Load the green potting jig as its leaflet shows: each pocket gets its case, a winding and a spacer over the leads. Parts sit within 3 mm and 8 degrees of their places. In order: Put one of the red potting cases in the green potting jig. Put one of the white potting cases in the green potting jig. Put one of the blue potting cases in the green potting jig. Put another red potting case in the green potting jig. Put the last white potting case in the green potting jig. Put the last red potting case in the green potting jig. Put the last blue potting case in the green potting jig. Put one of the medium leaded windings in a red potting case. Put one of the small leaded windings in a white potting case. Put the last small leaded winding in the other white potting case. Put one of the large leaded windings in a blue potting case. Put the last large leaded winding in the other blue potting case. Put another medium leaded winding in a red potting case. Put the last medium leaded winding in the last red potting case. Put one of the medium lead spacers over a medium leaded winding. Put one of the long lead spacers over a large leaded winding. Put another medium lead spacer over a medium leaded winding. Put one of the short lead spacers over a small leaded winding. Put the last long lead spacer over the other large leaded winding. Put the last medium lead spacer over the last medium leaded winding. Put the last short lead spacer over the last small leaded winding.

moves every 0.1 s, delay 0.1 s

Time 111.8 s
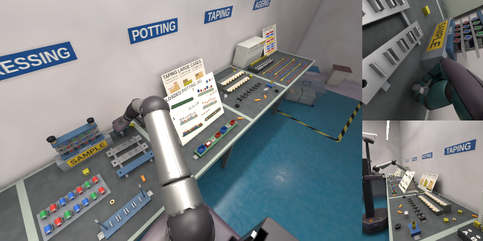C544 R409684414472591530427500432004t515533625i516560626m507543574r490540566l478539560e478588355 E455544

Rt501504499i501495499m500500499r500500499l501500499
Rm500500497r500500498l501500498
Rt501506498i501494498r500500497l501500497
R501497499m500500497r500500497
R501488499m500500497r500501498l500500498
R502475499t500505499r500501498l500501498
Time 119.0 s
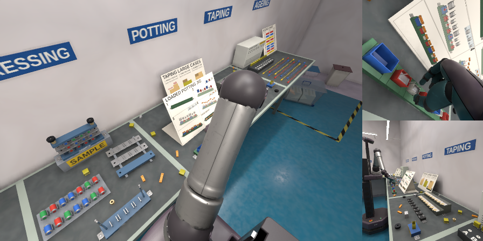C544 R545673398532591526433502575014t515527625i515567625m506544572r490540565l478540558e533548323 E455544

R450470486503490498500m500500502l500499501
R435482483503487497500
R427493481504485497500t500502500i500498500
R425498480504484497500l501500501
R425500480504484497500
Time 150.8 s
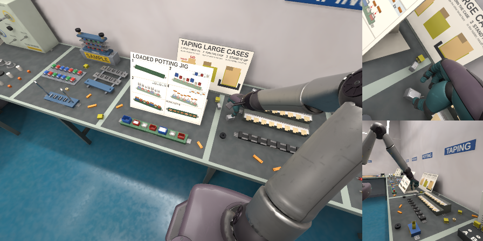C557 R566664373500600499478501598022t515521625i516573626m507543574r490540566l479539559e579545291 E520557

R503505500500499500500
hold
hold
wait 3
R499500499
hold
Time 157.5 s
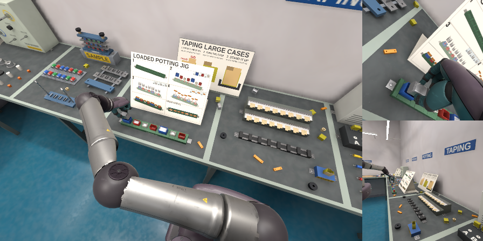C557 R429663369511599495534501594011t514529625i515565626m507544568r490541561l479540555e464596270 E520557

hold
R501500499499501500500
R501502499
R501504500
R500504500t501504499
R499504500
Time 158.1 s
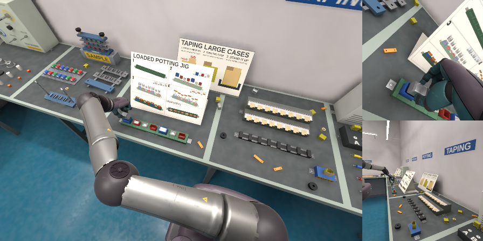C557 R429664369511599494534502594011t515529625i515565626m507544568r490541561l479540555e464597271 E520557

R499503500500500501500
R501505499501500505500
R504507498503500509500
R505509497503500509500e496498486
R505510498503500507500
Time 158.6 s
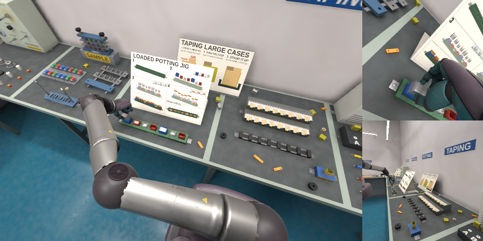C557 R429668369503600496534503594011t515529625i515565626m507544568r490541561l479540555e464595268 E520557

R503508499
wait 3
Rt500503499i500497499
Rt500501500i500499500
Rt500499500i500501500
Rt500497500i500503500
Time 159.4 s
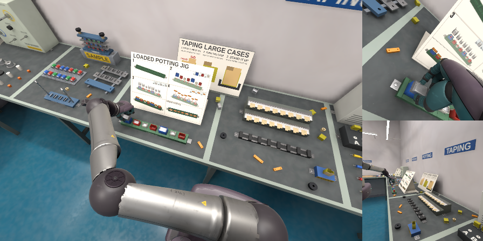C557 R429670369500600497534502594012t515528625i515565626m507544568r490541561l479540555e463596266 E520557

Rt500496500i500504500
hold
Rm500500502r500500502l500500502
hold
R501497499t500497500i500503500m499500502r500500503
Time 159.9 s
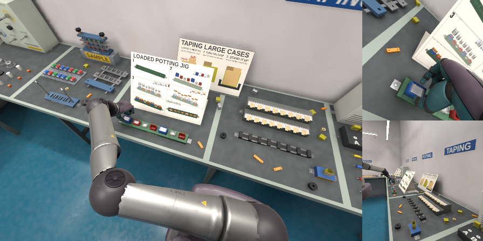C557 R429670369500600497534502594018t515524625i515570626m507544570r490541562l478540556e463596266 E520557

R503489499m499500502l500500502
R509479498500499500500m500500502r500500502
R525472494500492500500m500500502r500500502
R542473490500484500500m500500502l501500501
R558481486500478500500r500499501
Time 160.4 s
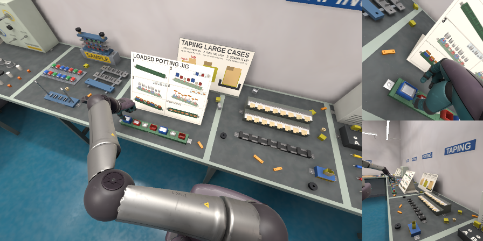C557 R436662367500600497526503597022t515522625i515572626m506544573r490541565l478540559e466585262 E520557

R568491484500476500500t500503499i500497499l501499501
R573498483500475500500t500502500m500500501l500499501
R574500483501475500500i500498500
R567500484501476500500
R560500485501478500500e572445537
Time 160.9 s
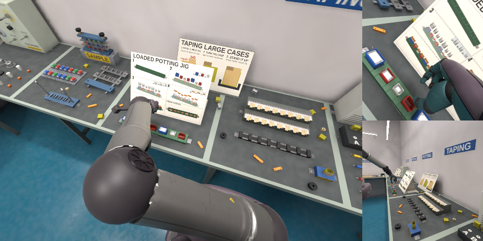C557 R467660360500600498488502599019t515523625i515570625m506544574r490540566l479539560e487552266 E520557

R552499487500481500500e572458537
R545499489500484499500
R538498491500487499500
R534499492500488500500
R532499492500488500500
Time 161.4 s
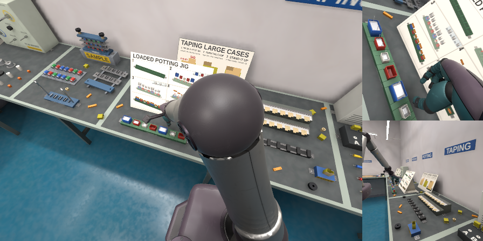C557 R487660355502600498464502593019t515523625i515570626m506544574r490540566l479539560e518538281 E520557

R533499492500488500500
R532499492500488500500
R533499492500489501500
R533498492500489501500
R534498492500488501500
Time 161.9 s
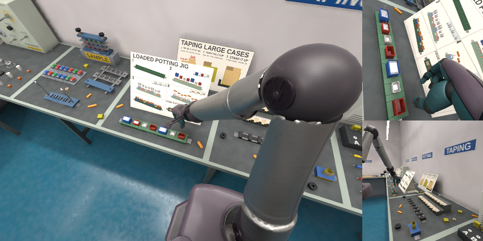C557 R501660352502600499448502585019t515523625i515570626m506544574r490540566l479539560e545536287 E520557

R537499492500487501500
R540500492500486501500
R543499492500485501500e562511494
R552499496500481500500e564516490
R561499503500475501500e567522488
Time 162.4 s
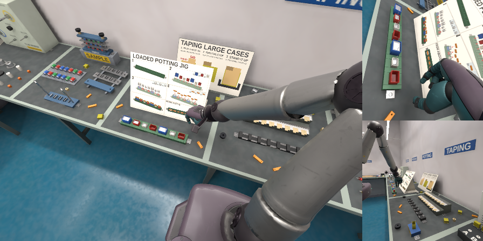C557 R519660349501600500429501570019t515523625i515570626m506544574r490540566l479539560e573540286 E520557

R567499517500470501500
R565499531500467501500
R555500545500467500500e534539526
R544501556500468500500e519543541
R533501564500471500500e507548551
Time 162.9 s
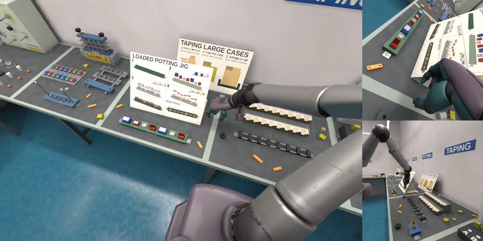C557 R545659364500600501404500528019t515523625i515570626m506544574r490540566l479539560e594556292 E520557

R526501567499473500500
R522506563499476500500
R519513556500477499500
R513519539501484499500
R507521522
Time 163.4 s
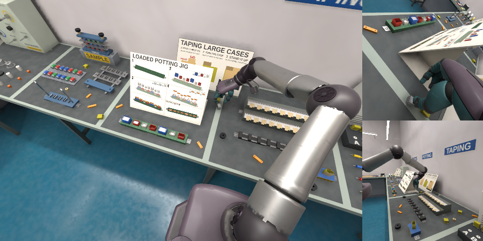C557 R554664391500600500400500491019t515523625i515570626m506544574r490540566l479539560e591581315 E520557

R504515509
R502507502500500500500
R501501500
hold
hold
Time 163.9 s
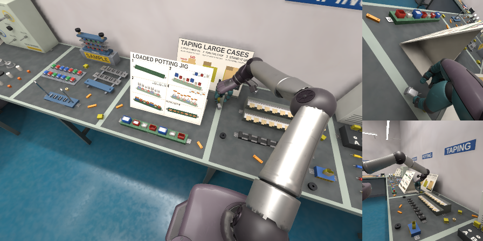C557 R555668393500600500401500489019t515523625i515570626m506544574r490540566l479539560e589585318 E520557

R500507499
R500514499
R500520500500501500500
R500520500t500506500i500494500
R499519499
R499516498t500506500i500494500
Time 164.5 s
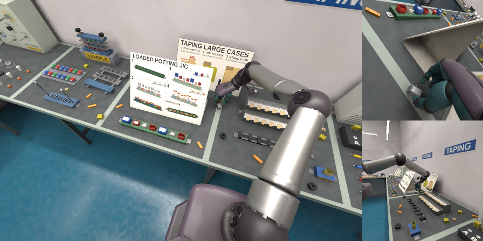C557 R555675393500600500400500490014t515526625i515567626m506544574r490540566l479539560e590590319 E520557

R500509499t500505500i500494500
Rt500505500i500494500
Rt500505500i501494500
Rt501504499i501495499l500500499
Rt501505498i501495498m500500497r500501498l500501498
